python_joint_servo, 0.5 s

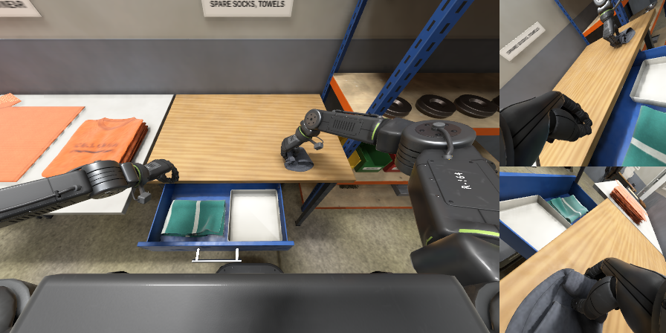R joints 81 33 -109 66 118 -52 -68, 566 -172 840, 0 -21 -98, 3 98 -21, 9, tips 13 26 104, 19 48 104, 8 47 106, -9 36 47, -18 35 42. L joints 77 86 -104 133 42 -34 41, 410 259 918, 10 -5 -99, -88 46 -11, 0, tips 13 -37 104, 20 -45 105, 5 -42 106, -8 -35 51, -18 -33 46. Torso joints 745. Base. Head 0 55. Camera 125 2 1404, 57 0 -82, 0 -100 0
right.servo_j([1.422, 0.576, -1.911, 1.156, 2.066, -0.916, -1.183])
right.gripper.move(0.009)
right.move_thumb(0.013, 0.026, 0.104)
right.move_index(0.019, 0.048, 0.104)
right.move_middle(0.008, 0.047, 0.106)
right.move_ring(-0.009, 0.036, 0.047)
right.move_little(-0.018, 0.035, 0.042)
left.servo_j([1.346, 1.502, -1.816, 2.320, 0.729, -0.589, 0.714])
left.gripper.move(0.000)
left.move_thumb(0.013, -0.037, 0.104)
left.move_index(0.020, -0.045, 0.105)
left.move_middle(0.005, -0.042, 0.106)
left.move_ring(-0.008, -0.035, 0.051)
left.move_little(-0.018, -0.033, 0.046)
torso.move(0.745)
base.move(0.000, 0.000, 0.000)
head.move(0.000, 0.960)

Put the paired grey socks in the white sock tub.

right.servo_j([1.487, 0.790, -1.802, 1.427, 2.167, -0.932, -1.174])
right.gripper.move(0.000)
right.move_thumb(0.015, 0.049, 0.095)
right.move_index(0.018, 0.040, 0.101)
right.move_middle(0.005, 0.033, 0.099)
right.move_ring(-0.009, 0.036, 0.046)
right.move_little(-0.018, 0.035, 0.043)
left.servo_j([1.347, 1.505, -1.815, 2.323, 0.732, -0.590, 0.712])
left.move_thumb(0.013, -0.042, 0.103)
left.move_index(0.020, -0.043, 0.104)
left.move_middle(0.005, -0.040, 0.104)
left.move_ring(-0.008, -0.034, 0.051)
head.move(-0.003, 0.959)
